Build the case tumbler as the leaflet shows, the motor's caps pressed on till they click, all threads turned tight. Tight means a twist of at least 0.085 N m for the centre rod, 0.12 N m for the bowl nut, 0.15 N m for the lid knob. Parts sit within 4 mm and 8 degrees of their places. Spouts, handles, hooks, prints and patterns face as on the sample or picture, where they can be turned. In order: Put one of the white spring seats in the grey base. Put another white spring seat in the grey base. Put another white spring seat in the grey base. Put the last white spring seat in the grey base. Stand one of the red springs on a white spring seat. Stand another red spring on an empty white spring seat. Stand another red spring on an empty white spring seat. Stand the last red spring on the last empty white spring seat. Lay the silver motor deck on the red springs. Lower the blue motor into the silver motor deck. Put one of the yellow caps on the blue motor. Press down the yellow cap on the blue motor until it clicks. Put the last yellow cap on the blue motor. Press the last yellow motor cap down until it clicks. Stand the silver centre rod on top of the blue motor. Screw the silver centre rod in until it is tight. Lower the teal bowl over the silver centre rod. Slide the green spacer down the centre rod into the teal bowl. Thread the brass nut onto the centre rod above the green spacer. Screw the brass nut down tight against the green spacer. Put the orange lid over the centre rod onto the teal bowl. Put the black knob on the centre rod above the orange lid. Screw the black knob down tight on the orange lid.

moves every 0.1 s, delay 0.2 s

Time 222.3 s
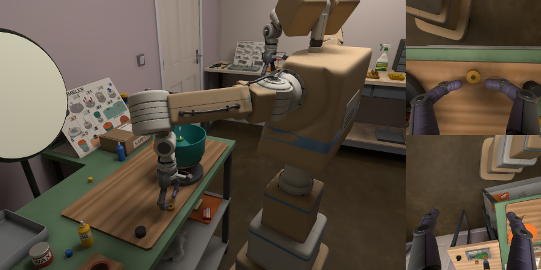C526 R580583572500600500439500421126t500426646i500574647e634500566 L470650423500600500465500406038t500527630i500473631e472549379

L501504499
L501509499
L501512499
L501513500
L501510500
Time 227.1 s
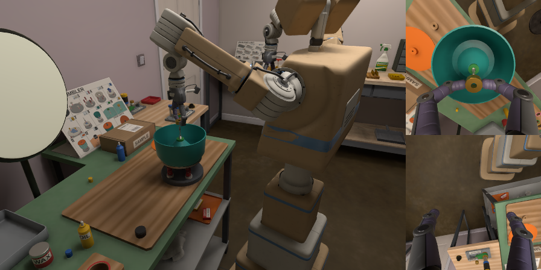C526 R580583572500600500439500421126t500426646i500574647e634499566 L476598475500600500541500409024t500521630i500481630e481513422

L501501499
L501504499
L501505498
L501503498
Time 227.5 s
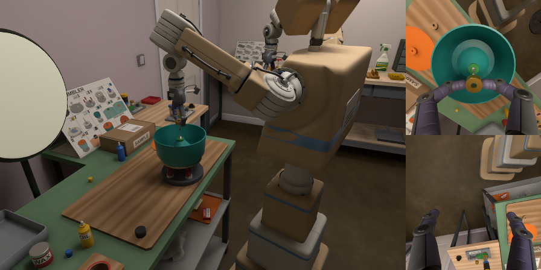C526 R580583572500600500439500421126t500426646i500574647e634499566 L476599475500600500541500409024t500521630i500481630e481513422

L501501499
hold
hold
L500499498
hold
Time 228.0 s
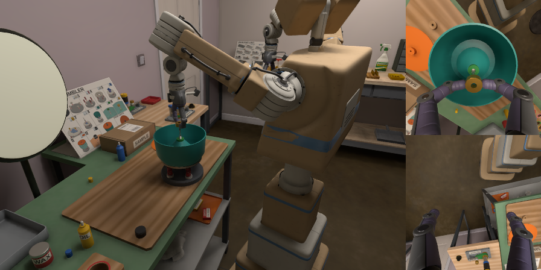C526 R580583572500600500439500421126t500426646i500574647e634499566 L476600475500600500541500409024t500521630i500481630e481514423

L501501499500500501500
L501503499
L501507499
L501511498
L500513498
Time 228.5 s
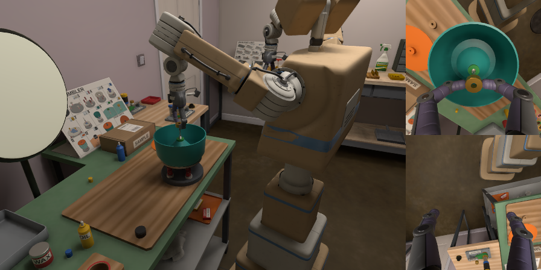C526 R580583572500600500439500421126t500426646i500574647e634499566 L476602475499600500541500409024t500521630i500481630e480515423

L500515498
L501515499
L501514499
L500510499
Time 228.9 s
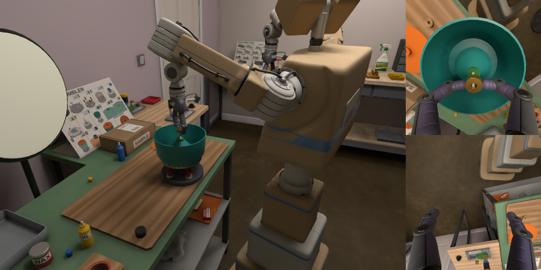C526 R580583572500600500439500421126t500426646i500574647e634499566 L476608475500600500541500409024t500521630i500481630e478519424

L500506498
L501502498
hold
hold
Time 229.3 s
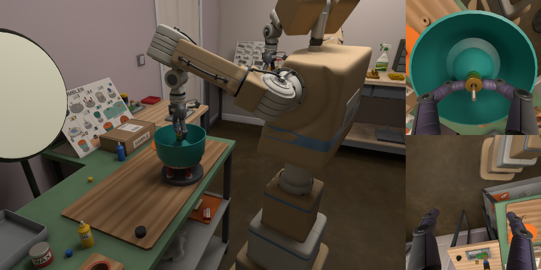C526 R580583572500600500439500421126t500426646i500574647e634499566 L476613475500600500541500409024t500521630i500481630e478521425

L501499498500508500500
L501499498500518500500t500495498i500509496
L501498498500532500500e504493503
L501499498500545500500
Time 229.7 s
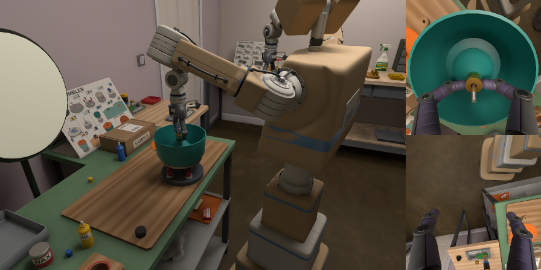C526 R580583572500600500439500421126t500426646i500574647e634499566 L476613475500600500534500406024t500521630i500481630e478521425

L501499498500551500500
L501499498500553500500
L500499498500553500500
L500499498500553500500e500502501
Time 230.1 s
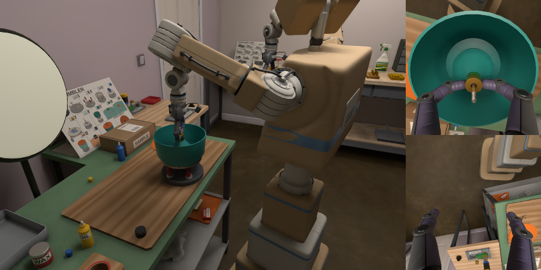C526 R580583572500600500439500421126t500426646i500574647e634499566 L476613475499600500468500405024t500521630i500481630e480518425

L500499498500553500500
L500499498500553500500e500502502
L500499498500553500500e499503502
L500499498500552500500
